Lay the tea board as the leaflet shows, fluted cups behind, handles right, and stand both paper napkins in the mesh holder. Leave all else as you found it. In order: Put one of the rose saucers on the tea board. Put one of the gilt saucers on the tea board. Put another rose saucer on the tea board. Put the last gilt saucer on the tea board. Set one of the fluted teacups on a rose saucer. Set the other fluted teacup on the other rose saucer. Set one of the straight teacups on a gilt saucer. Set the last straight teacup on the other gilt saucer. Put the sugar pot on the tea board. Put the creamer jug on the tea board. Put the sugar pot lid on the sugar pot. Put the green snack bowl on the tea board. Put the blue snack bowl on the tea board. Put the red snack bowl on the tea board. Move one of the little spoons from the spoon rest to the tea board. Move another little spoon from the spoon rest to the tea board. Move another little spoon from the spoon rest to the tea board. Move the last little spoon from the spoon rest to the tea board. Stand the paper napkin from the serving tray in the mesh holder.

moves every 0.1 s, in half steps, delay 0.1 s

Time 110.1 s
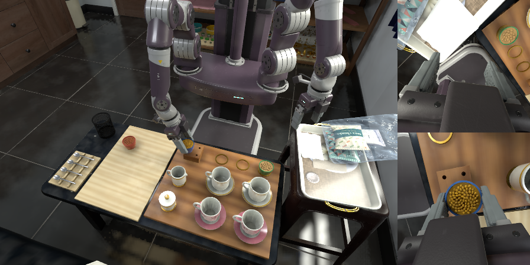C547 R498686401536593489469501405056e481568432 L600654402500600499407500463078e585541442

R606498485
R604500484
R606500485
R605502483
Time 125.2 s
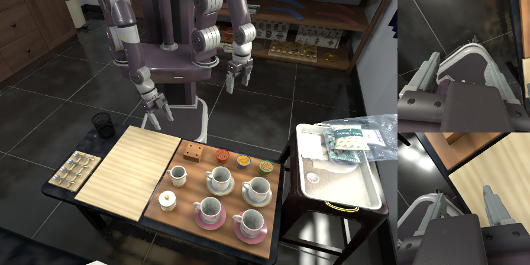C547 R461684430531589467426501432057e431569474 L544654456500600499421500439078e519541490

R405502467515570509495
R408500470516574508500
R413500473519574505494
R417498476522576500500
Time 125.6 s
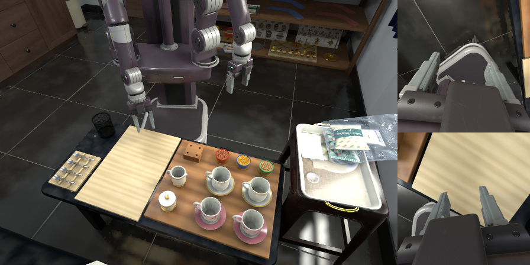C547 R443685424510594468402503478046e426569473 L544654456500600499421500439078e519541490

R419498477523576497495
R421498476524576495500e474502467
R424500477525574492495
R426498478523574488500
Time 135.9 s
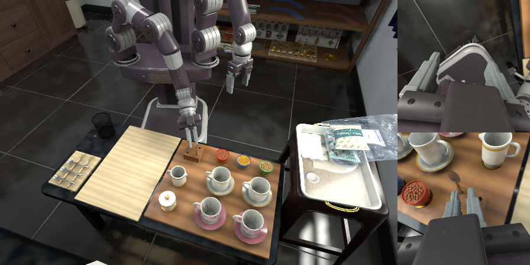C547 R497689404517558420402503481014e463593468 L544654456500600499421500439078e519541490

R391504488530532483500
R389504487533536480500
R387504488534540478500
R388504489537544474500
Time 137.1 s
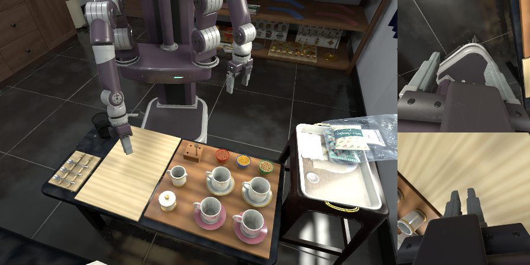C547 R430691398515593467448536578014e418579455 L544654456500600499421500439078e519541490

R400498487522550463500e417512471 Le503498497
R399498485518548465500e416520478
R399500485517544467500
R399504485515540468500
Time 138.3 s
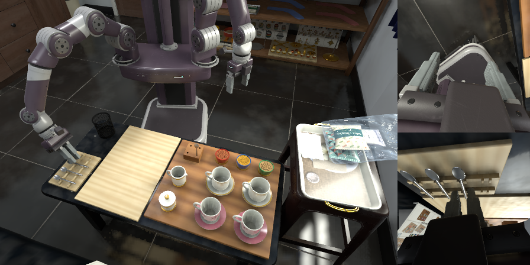C547 R379697391548583472530514594014e376598447 L544654456501600499421500439078e519540490

hold
R500498500
hold
R504504498
R511512495499500503500
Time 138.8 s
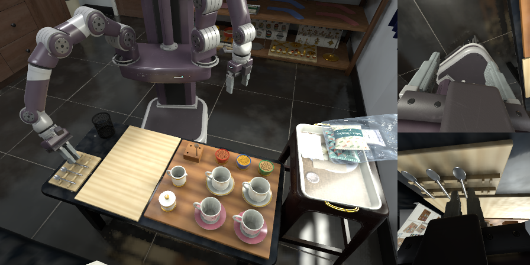C547 R379697391547584472530514594014e377598447 L544654456501600499421500439078e519540490

R516518496
R514520497
R509514496
R504506498
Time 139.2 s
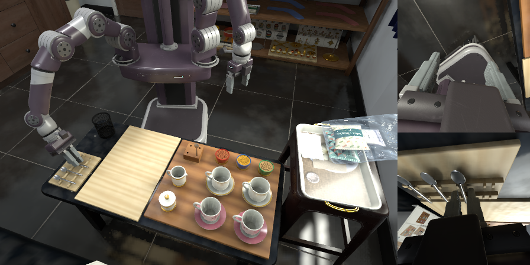C547 R382701390546584472530515594014e378600446 L544654456501600499421500439078e519540490

R500500500498500501485
R501498502
hold
hold
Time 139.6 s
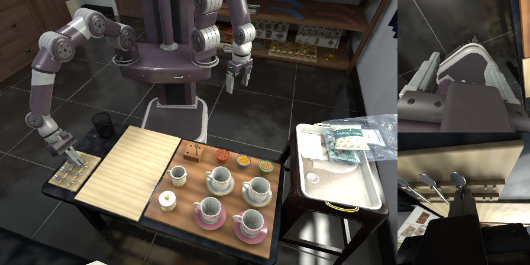C547 R382701390546584471530516594004e378601445 L544654456501600499421500439078e519540490

R501486502
R503464501
R514442503500496504500
R533424508496488512500
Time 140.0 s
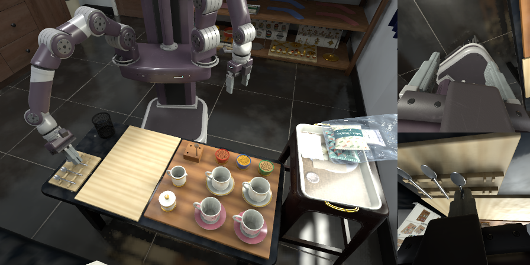C547 R383695390545584471529516594004e380594447 L544654456501600499421500439078e519540490

R557426513492478518500
R581440519488472524500
R597464521486466529500
R604480522483460533500
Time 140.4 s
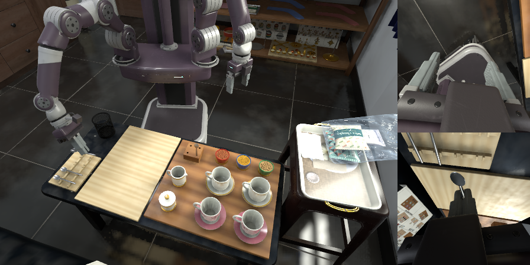C547 R399683393535589472507528596004e394578451 L544654456501600499421500439078e519540489

R606492522482456535500
R609496523478454537500
R609498523476452538500
R606498522475450538500
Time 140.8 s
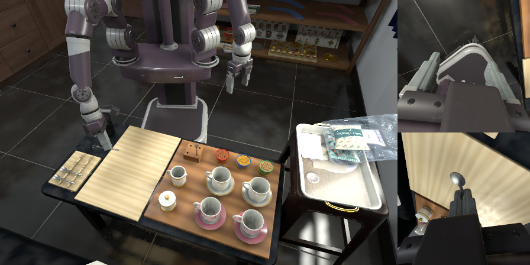C547 R418682396522592468472537589004e407574455 L544654456501600499421500439078e519540489

R607498519472450537500
R609496518470450538500
R607496519469450536500
R609496518468450537500
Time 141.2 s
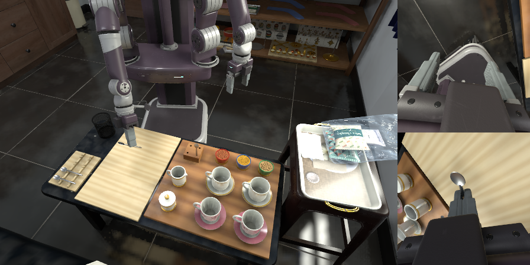C547 R444682401508588452428538558004e428573464 L544654456501600499421500439078e519540489

R610494516467450535500
R613494517466452533500
R614494516465454531500
R614494516466456529500
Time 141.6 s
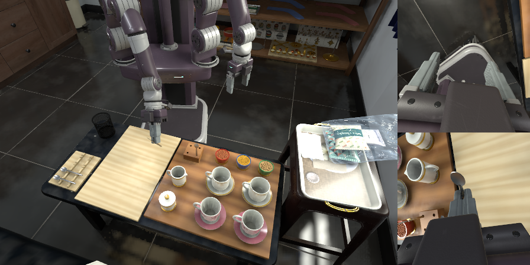C547 R467681404506575435405525520004e444576467 L544654456501600499421500439078e519540490

R615494518466458527500
R613496519466462522500
R609502518469468519500
R601510515476474514500
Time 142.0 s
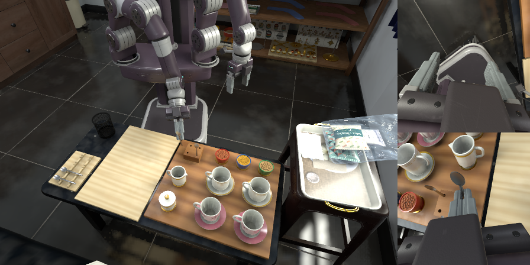C547 R489681407512562422401509492004e456582470 L544654456501600499421500439078e519540490

R581514513482482509500
R556512510489488505500
R533508506494492502500
hold
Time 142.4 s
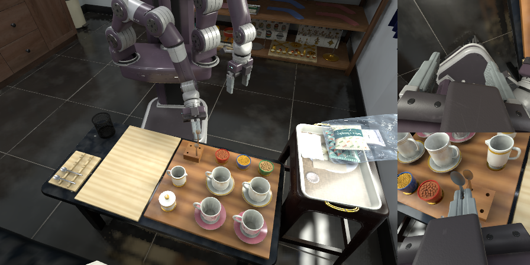C547 R504683409517553417402500480004e467591473 L544654456500600499421500439078e519540490

hold
hold
hold
R497502499
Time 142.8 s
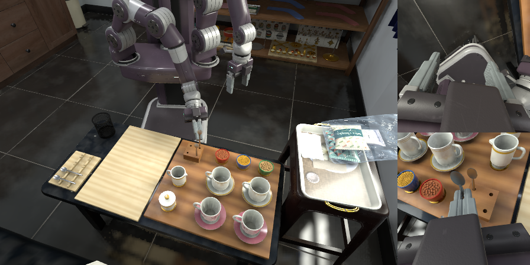C547 R505684409518553417402500479004e467592473 L544654456500600499421500439078e519540490

R497506499501502497500
R499508498
R499510498
R497510499
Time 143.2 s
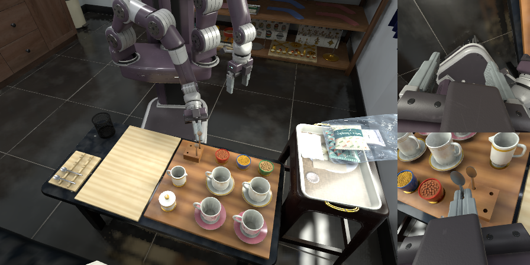C547 R505686409518553417402501480004e468593473 L544654456500600499421500439078e519540490

R498506501
hold
R498500501
hold
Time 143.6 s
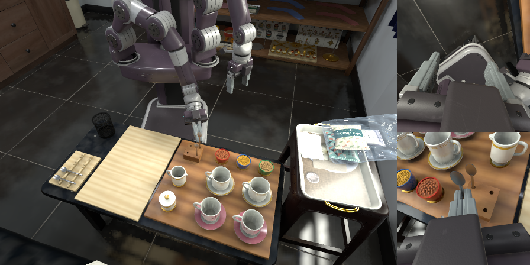C547 R505687409518553417402501479004e468594473 L544654456500600499421500439078e519540490

hold
R498510501
R498520501
R499526503
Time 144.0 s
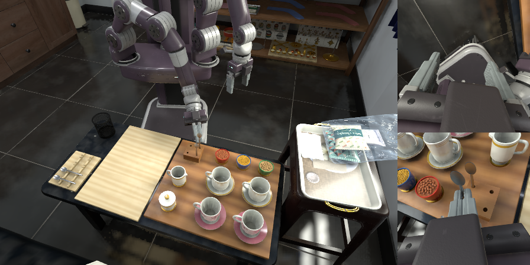C547 R505689409518553417402501480004e468596472 L544654456500600499421500439078e519540490

R499522503
R498512501
R498504501502500499514
R498500501500500500511
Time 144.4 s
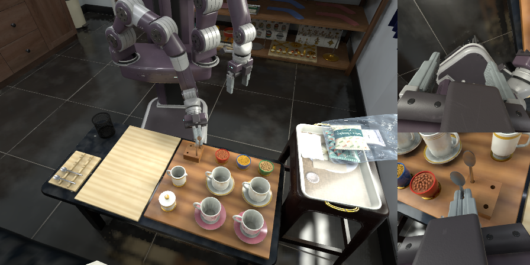C547 R504693409518553417402501480017e469599472 L544654456500600499421500439078e519540490

R500498500
hold
R500496504
R494486517
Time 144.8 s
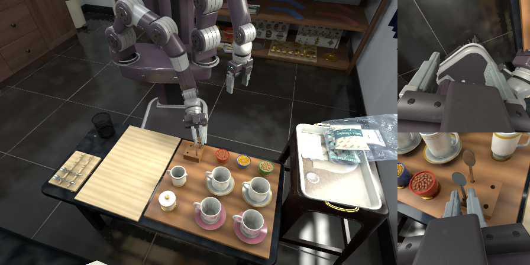C547 R505692409518553417402501480015e469599472 L544654456500600499421500439078e519540490

R483478528502500499500
R452478515509506496500
R419486496515514494500
R402494488520518492500
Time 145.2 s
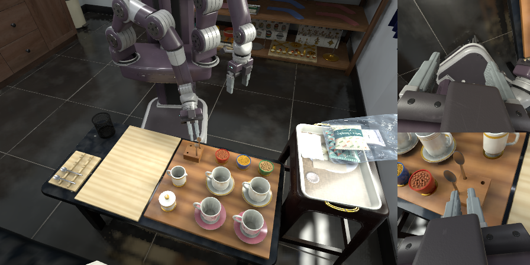C547 R498689412517556419402504482015e467594474 L544654456500600499421500439078e519540489

R398500488524522490500
R392502490531530485500
R390504491539538480500
R389506493542544476500
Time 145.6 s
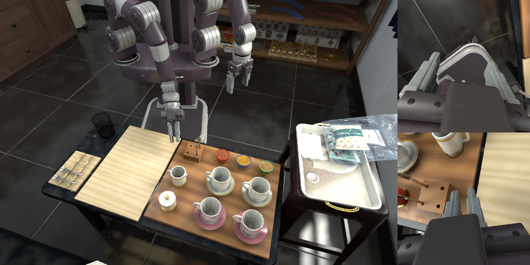C547 R476689410509570429401515502015e455585469 L544654456500600499421500439078e519540489

R389504493540546475500
R389504493539548473500
R390504491538550472500
R393502487535552470500
